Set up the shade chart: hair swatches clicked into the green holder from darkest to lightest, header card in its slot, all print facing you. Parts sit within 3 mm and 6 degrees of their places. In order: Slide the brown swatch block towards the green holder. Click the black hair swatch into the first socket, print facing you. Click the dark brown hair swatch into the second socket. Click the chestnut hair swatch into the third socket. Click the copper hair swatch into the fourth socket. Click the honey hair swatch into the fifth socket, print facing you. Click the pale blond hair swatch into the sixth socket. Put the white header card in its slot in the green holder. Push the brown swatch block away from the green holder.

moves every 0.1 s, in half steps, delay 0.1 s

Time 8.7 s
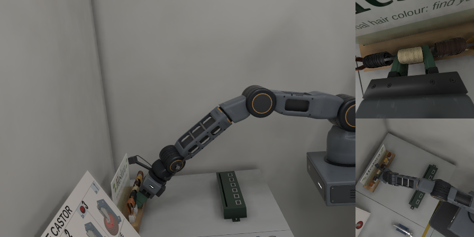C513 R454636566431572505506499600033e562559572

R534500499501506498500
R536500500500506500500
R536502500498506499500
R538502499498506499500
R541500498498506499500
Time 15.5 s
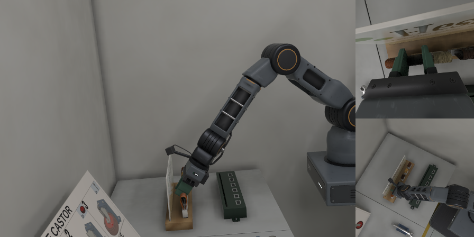C513 R492627553442582501502500600030e580527567

R502460501501500503500
R509450500499496502500
R516456499499490502500
R521466497500486500500
R526474497502484501500
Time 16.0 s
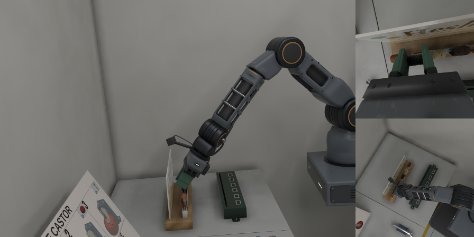C513 R494618553441581499498500600030e585522568

R530476497503478504500
R530478497505472507500
R527482496507468513500
R522490496506466514500
R518494496503468515500
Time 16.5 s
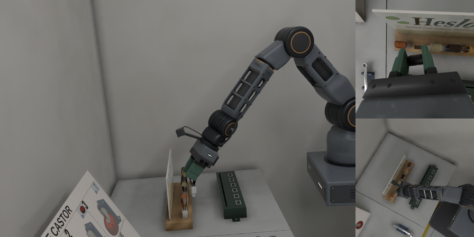C513 R501612552438577489476495597030e592515571

R515496497501470512500
R513498497498474508500
R513500496496476503500
R511498496496476500500
R513498497496476498500
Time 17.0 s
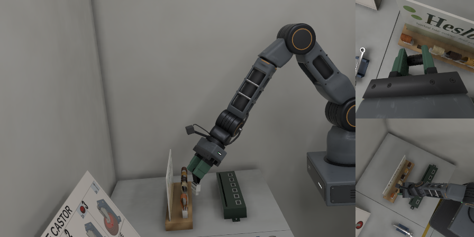C513 R505610551436571472452492587030e594513574

R513500497498478495500
R513500497499476493500
R513500497500474491500
R514500498503474490500
R515500497505470489500
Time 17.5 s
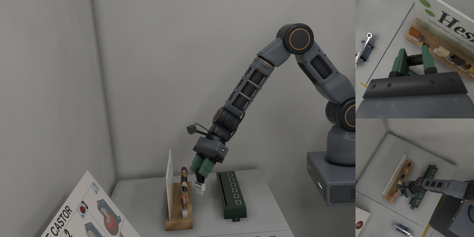C513 R509610550448574457434496575030e594513577

R517500497508468488500
R518502500510466489500
R520502501508464493500
R519500498507462495500
R519500498504462497500
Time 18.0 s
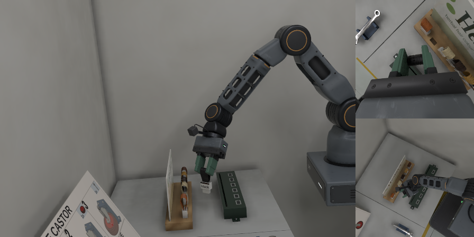C513 R514610550469581450414499552030e592514578

R519500498503462499500
R519500498501462498500
R517500497500462500500
R519500498500462500500
R519500498500462500500
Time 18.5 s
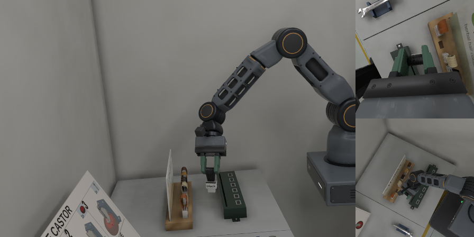C513 R519610549489582444402499519030e590516579

R519500498500460500500
R518500500500460500500
R518500500500462500500
R518500500500462500500
R518500500500462500500
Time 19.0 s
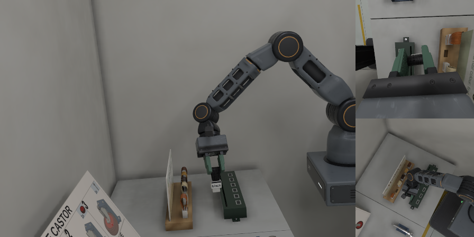C513 R524610549509582444402499483030e587519579

R520500501502462501500
R520500501502462501500
R518500500500462500500
R517500502501462498500
R519502503501462498500
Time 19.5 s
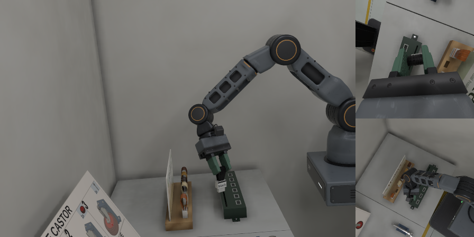C513 R529610550529582452416498446030e584522577

R520502501500462500500
R520502501500462500500
R519502503502462501500
R521502504502462501500
R521504502503462499500
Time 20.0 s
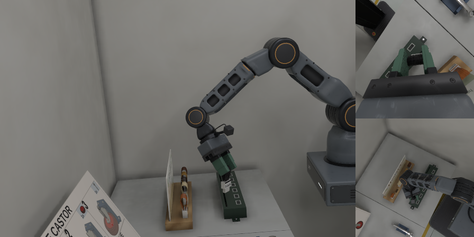C513 R534610550543583464437499422030e582523575

R521504502501462498500
R521504504500462500500
R521504504500462500500
R522504505501460498500
R521508504501462498500
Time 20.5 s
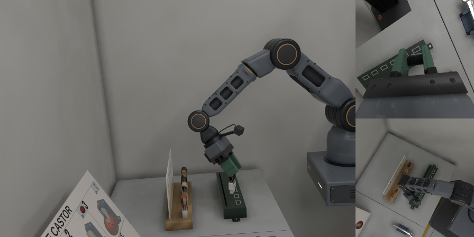C513 R539611551553583481468499405030e582523571

R519512503501464498500
R517522502502470496500
R513532502501478498500
R506524501500488500500
hold
